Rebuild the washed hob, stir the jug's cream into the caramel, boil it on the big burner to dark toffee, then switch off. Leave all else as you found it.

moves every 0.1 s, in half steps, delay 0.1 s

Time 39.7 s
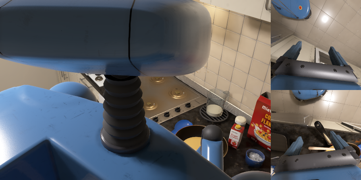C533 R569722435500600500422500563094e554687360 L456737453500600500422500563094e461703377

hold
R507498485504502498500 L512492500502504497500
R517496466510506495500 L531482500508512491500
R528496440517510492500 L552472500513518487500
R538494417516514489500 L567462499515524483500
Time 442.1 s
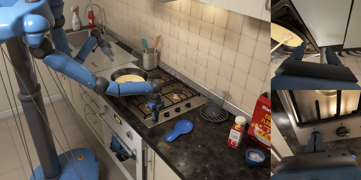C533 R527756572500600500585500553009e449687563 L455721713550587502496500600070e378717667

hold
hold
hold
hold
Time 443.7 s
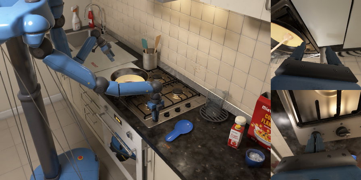C533 R527756572500600500585500553009e449687563 L455721713550587502496500600070e378717667

hold
hold
hold
hold
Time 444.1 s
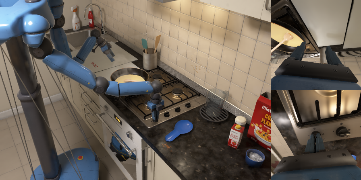C533 R527756572500600500585500553009e449687563 L455721713550587502496500600070e378717667

hold
hold
hold
hold
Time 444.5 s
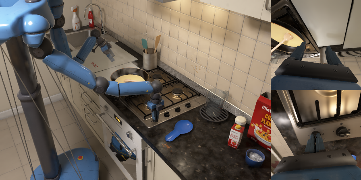C533 R527756572500600500585500553009e449687563 L455721713550587502496500600070e378717667

hold
hold
hold
hold
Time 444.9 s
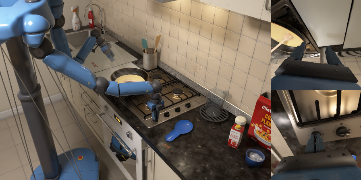C533 R527756572500600500585500553009e449687563 L455721713550587502496500600070e378717667

hold
hold
hold
hold
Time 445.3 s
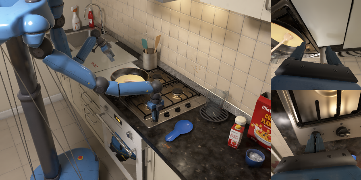C533 R527756572500600500585500553009e449687563 L455721713550587502496500600070e378717667

hold
hold
hold
hold
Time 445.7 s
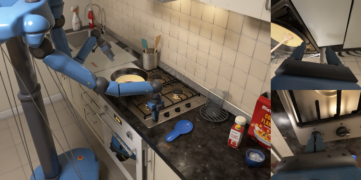C533 R527756572500600500585500553009e449687563 L455721713550587502496500600070e378717667

hold
hold
hold
hold
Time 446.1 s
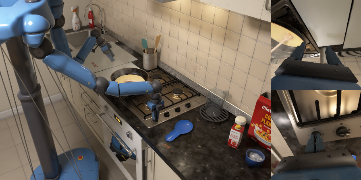C533 R527756572500600500585500553009e449687563 L455721713550587502496500600070e378717667

hold
hold
hold
hold
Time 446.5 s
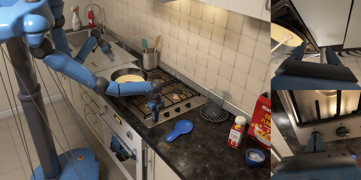C533 R527756572500600500585500553009e449687563 L455721713550587502496500600070e378717667

hold
hold
hold
hold
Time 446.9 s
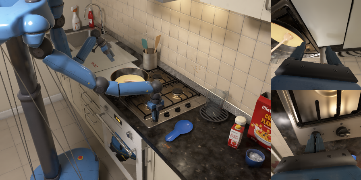C533 R527756572500600500585500553009e449687563 L455721713550587502496500600070e378717667

hold
hold
hold
hold
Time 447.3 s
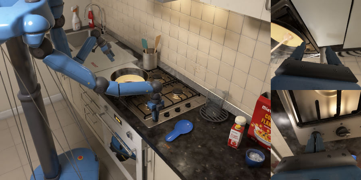C533 R527756572500600500585500553009e449687563 L455721713550587502496500600070e378717667

hold
hold
hold
hold
